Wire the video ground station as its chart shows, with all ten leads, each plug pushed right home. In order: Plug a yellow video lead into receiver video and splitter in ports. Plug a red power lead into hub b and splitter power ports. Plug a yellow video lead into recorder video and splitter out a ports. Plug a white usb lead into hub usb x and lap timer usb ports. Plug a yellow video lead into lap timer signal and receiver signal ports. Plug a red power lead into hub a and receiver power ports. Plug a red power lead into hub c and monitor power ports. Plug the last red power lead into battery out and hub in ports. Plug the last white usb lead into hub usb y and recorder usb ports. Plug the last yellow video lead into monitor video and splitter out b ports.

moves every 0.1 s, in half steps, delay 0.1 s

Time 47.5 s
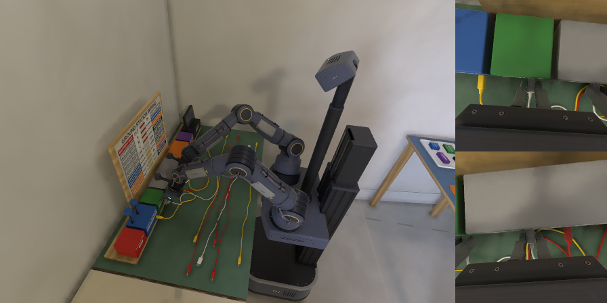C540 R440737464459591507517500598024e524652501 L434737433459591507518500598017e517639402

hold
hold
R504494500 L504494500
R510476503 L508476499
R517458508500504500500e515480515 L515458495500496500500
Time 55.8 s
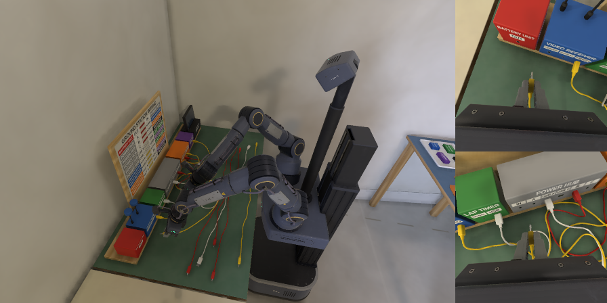C540 R453730442446582521536499593009e532645482 L443730385457591499497500600010e532631381

R463498406498474500500 L482496500500522500500
R461512430500480502500 L488496501500518500500
R460528456500486502500 L490494499500514500500
R464532480 L492494499500512500500
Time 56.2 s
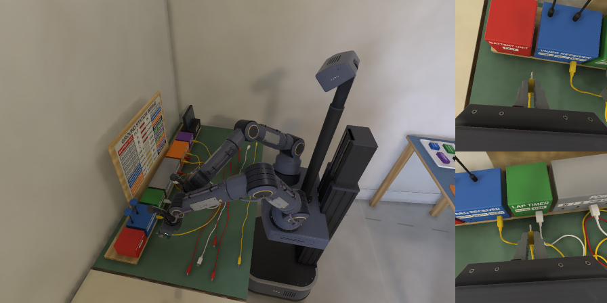C540 R444732424444582512519499598009e528656473 L440730385458591505512500599010e531634376

R474526497 L496496502500508500500
R488512503
hold
L502498500
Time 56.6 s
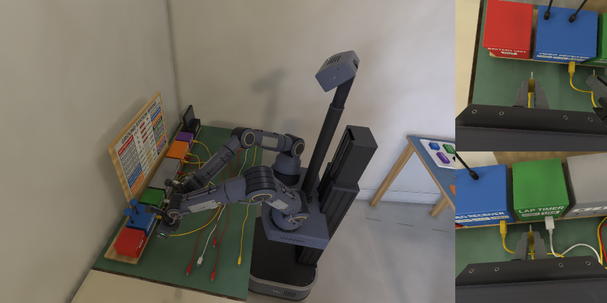C540 R439737422444582510518500598009e524664470 L438729385459591507517500599010e530635374

R504498502
hold
R502498502
R495498506
R489500509
R487500509
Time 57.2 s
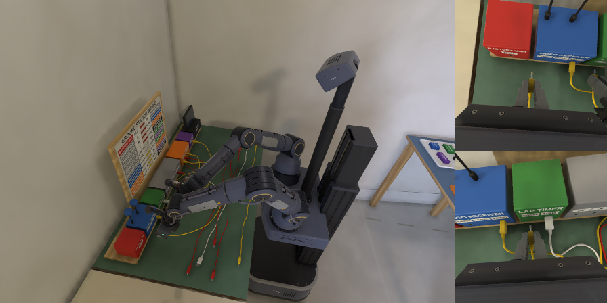C540 R438737423444582510518500598009e524664470 L438729384459591507517500599010e530635374

R487498505
R485498505
R483498504
R483496506
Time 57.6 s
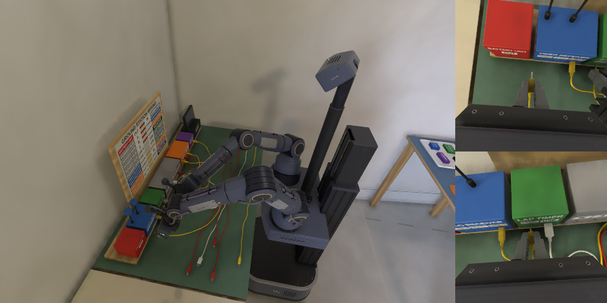C540 R435737424444582510518500598009e523667470 L438729384459591507517500599010e530635374

R481498506
R481498506
R479498506
R481498506500498504500
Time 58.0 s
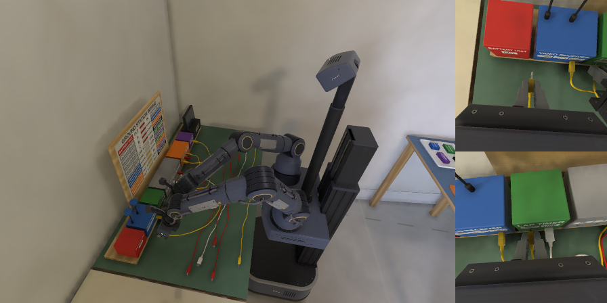C540 R433737424445583511518499598009e522670469 L439729384458591507517500599010e530635374

hold
hold
R494498503
R500498504
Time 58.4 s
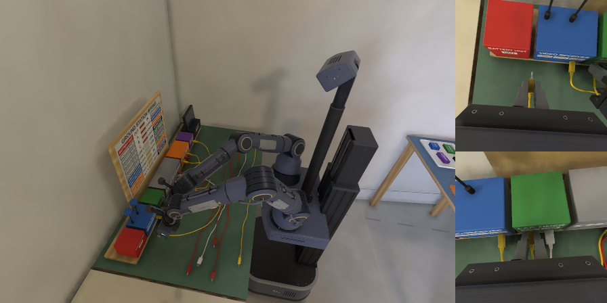C540 R432737424445583510517499598009e521671469 L438729385459591507517500599010e530635374

R502498502
R504498502500500502511
hold
hold
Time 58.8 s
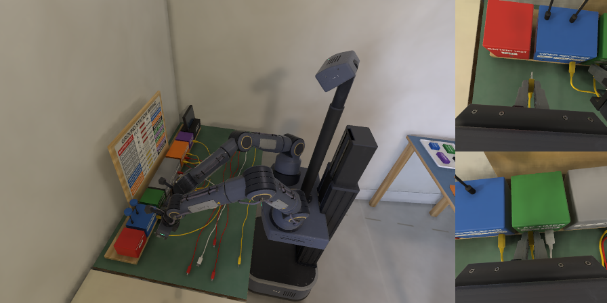C540 R432737424444582510517500599009e522669470 L438729385459591507517500599010e530635374

hold
hold
hold
R504494500
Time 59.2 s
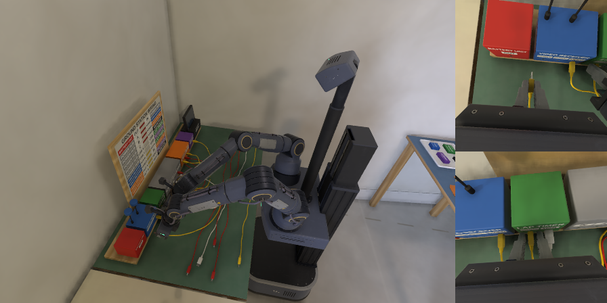C540 R432737424444582510517500598020e522669470 L438729385459591507517500599010e530635374

R508478501
R516462506500502500500 L504498504
R528456525498510500500e510458525 L506498521
R539460550498518500500e514444538 L508498539
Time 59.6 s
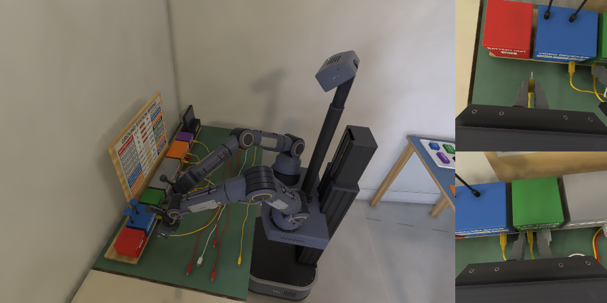C540 R435732425444582511519500598020e523666471 L439729385459591507517500599010e530635374

R543474571498524498500 L508500559
R546490581498528498500 L508506567
R546496587496530498500 L495520554
R544496583496528498500 L483530534
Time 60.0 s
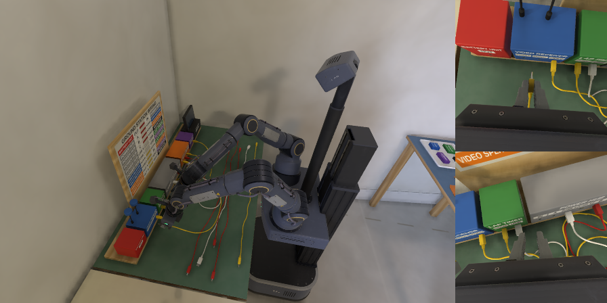C540 R444728441447583519537502593020e527653479 L439731397459591507517500599010e529634380

R539498570498524498500 L478528516
R533498557498520498500 L483520506500502502500
R526498543498516498500 L494510501
R519498532500512498500
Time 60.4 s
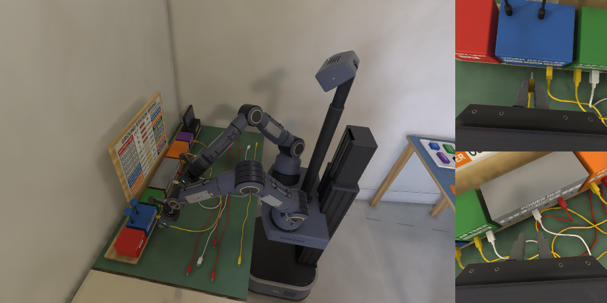C540 R451727455452584526552503585020e532644486 L435737400458591507518500598010e523638382

R510498517500506498500
hold
hold
hold
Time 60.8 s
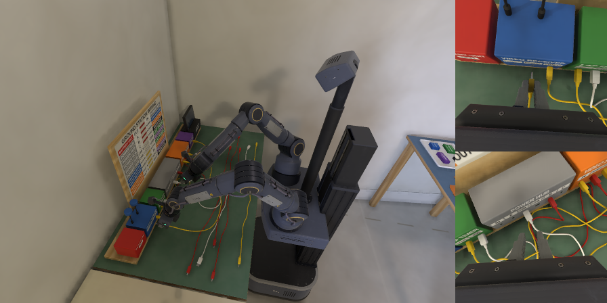C540 R453727458454584528555503583020e533643488 L435737400458591508518500598010e523638382

hold
hold
L502496502
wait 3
L494498501
L488498503
L486500503
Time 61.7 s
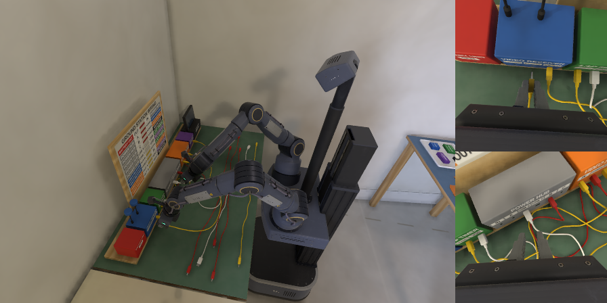C540 R453727458454584528555503583020e533643488 L435737400458591508518500598010e522638383

L485498505
L485498505
L483498504
L479496506
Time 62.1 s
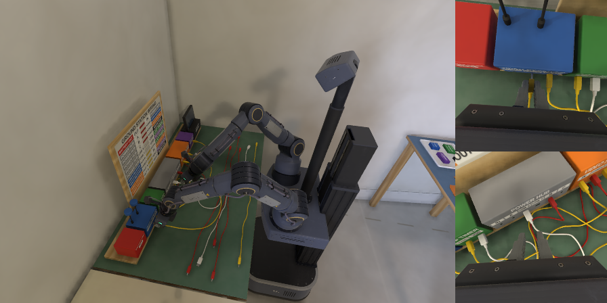C540 R453727458454584528555503583020e533643488 L431737401459591507518500598010e520640383

L479496506
L477496506
L473496505
L473496505
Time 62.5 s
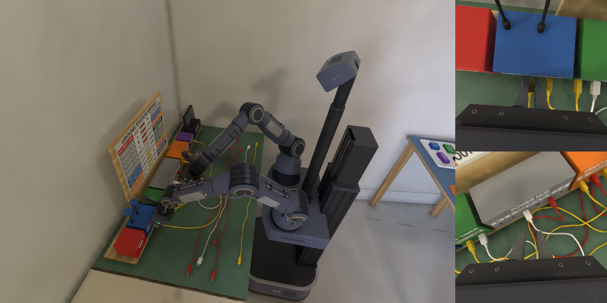C540 R453727457454584528555503583020e533643488 L430737401461592507518500598010e518642384

hold
hold
L483496504501500510500
L492498503501500512500
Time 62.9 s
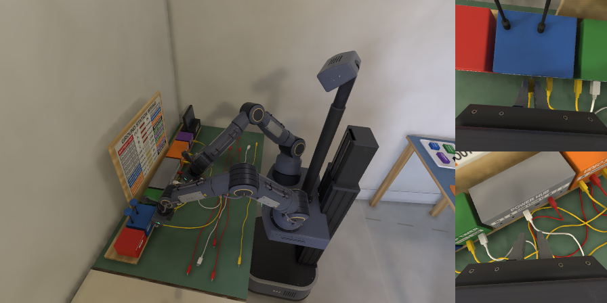C540 R453727458454584528555503583020e533643488 L430737401461592507518500598010e518642384

L498498504503500512500
L502498504
L498498504501500506500
L491498505
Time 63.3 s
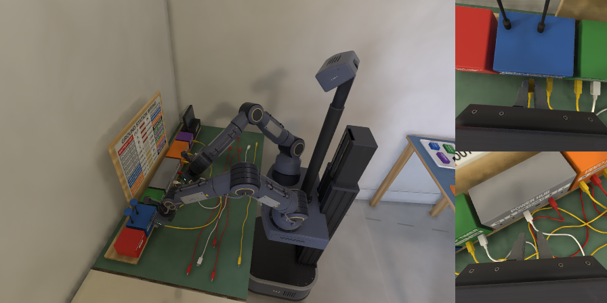C540 R453727458454584528555503583020e532643488 L430737401456590508518500598010e519641383

L485498507
L481498506
L479498506
L483498506
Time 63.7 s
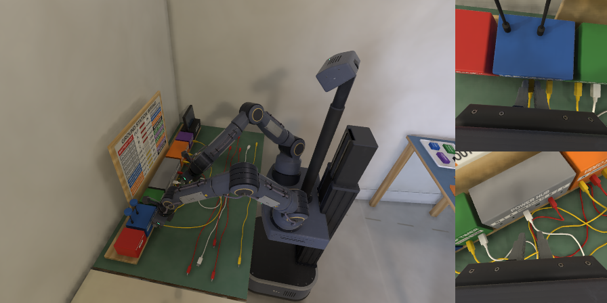C540 R453727458454584528555503583020e533643488 L428737401457590508518500598010e518641383

hold
hold
R509502515500504500500 L492498503
R517502528498510500500e504490518 L498498502
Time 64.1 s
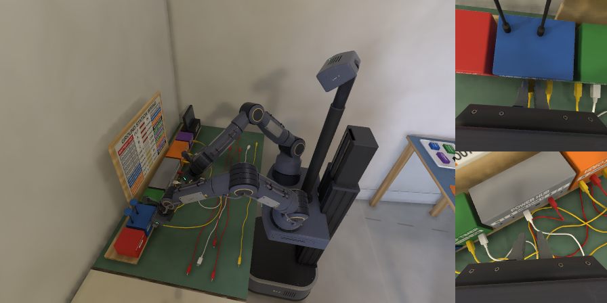C540 R453727458454584528555503583020e533643488 L429737401457590508517500598010e518642384

R526500541498514500500 L502498502
R533502551498516500500 L504498502500500502511
R539502558498520498500
R542502562498522498500 L504492502
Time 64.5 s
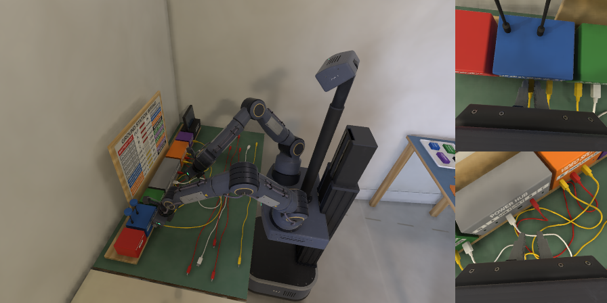C540 R459728467458585532564503576020e535640493 L428737401455589508517500598010e519641384

R542502562498522498500 L510474501
R542502562498520498500 L518454498500496500500
R544504565498522498500 L528456483500484500500
R542504562498522500500 L533470469500474500500
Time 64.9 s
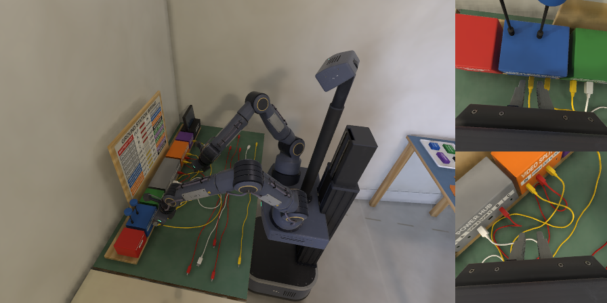C540 R468729481464586537576503565020e540635498 L431731401455589507515500599021e522638383

R542504562498522500500 L536488461500468500500
R540504562498522498500 L536498461500464500500
R540504564498522498500e517490536 L534502461500462498500
R540502562498520498500 L532504461500464498500
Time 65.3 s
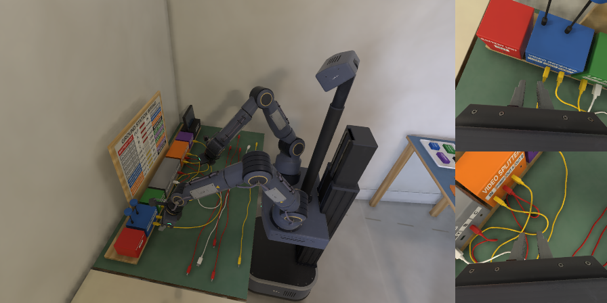C540 R476730495472587541586504551020e544631504 L438729392455589496489500599021e529632387

R542502562498520498500 L534504459500464500500
R544504563498522498500 L536502459500464500500
R542504562496522498500 L536504461500464498500e509492511
R540504560496522498500 L534504461500464498500
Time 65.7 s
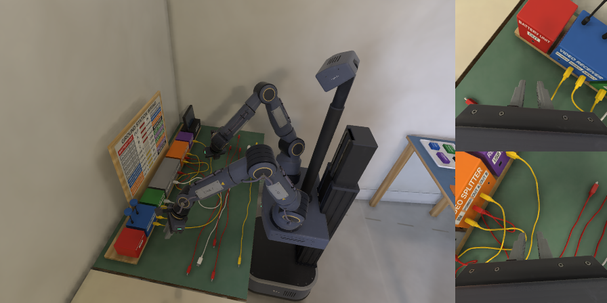C540 R486731508480588543593503537020e549628511 L446730383458590484462499593021e532629391

R542504560498522498500 L534504459500464498500
R542502560500520498500 L536504463500464500500
R542502562498522500500 L536504461500464500500
R542504562498522500500 L536502461500464498500
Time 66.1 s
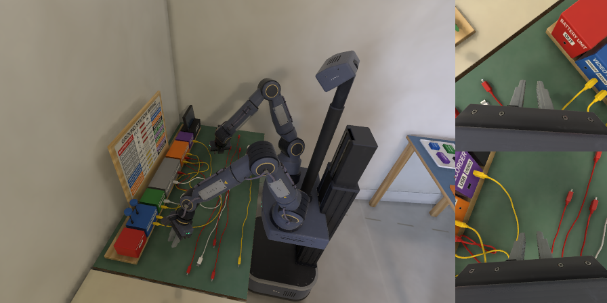C540 R494732522488589544598503522020e554626517 L453732375465590474438499579021e533628393

R542504560498522498500 L536502461500464498500
R542502560498522498500 L536504461500464500500
R540504560498520498500 L536504463500464500500
R540504560498520498500 L538504463500464498500
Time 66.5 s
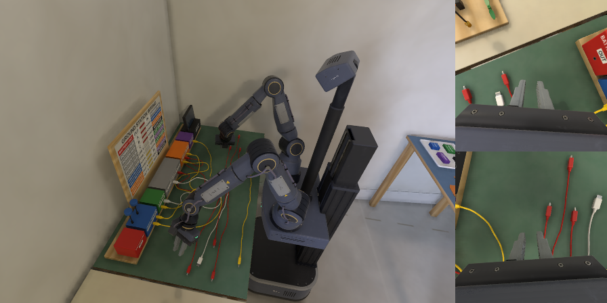C540 R503733535496590544600502505020e559625522 L461732366474590466419499559021e534627396

R539504554498520498500 L538504463500464498500
R536506548498518498500 L536506463500464498500
R527512537498516500500 L529510471500468500500
R518518526500514500500 L522516476500474500500
